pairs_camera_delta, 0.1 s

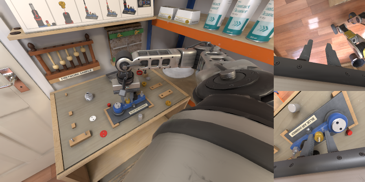R -46 45 526, -1 72 69, -98 13 -14, 29. L -407 268 67, 0 72 70, 100 -4 5, 35. Base. Head -49 44. Camera 479, 0 -72 -69

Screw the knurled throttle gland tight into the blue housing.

R: position x=+0 y=+0 z=+0 rotation rx=+0.0 ry=-20.5 rz=-20.5 | L: position x=+0 y=+0 z=+0 | base forward=+0 left=+0 turn_left=+0.0
